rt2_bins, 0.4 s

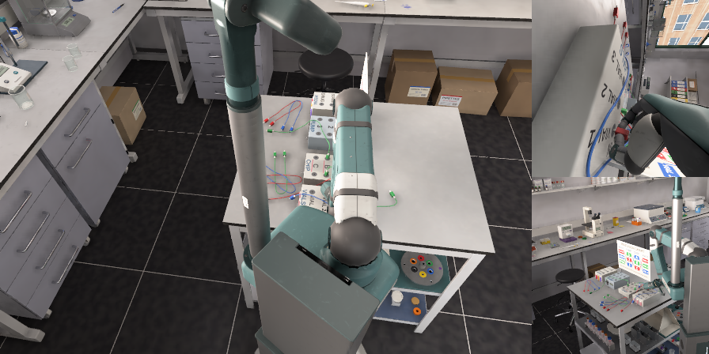R 427 237 67, 75 -10 -65, 18 98 6, 1, tips 16 35 106, 18 57 108, 7 46 62. Base. Camera -366 -159 1173, 46 45 -76, 66 -75 -5

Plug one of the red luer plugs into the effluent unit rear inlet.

0 128 128 125 128 128 128 255 128 128 128 128 128 128 128 128 128 128 128 128
